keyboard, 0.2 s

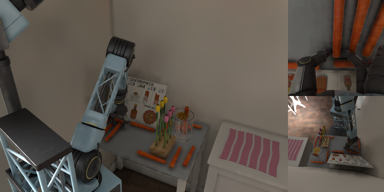R -152 1042 1367, -3 100 1, -91 -3 42, 33, tips 0 -29 176, 30 124 157, 0 27 178, -30 122 159. Base. Camera 1806, 1 51 86, 100 -2 0

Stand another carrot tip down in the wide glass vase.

> a1 w1 x2 thumb 0 1 0 middle 0 -3 -1
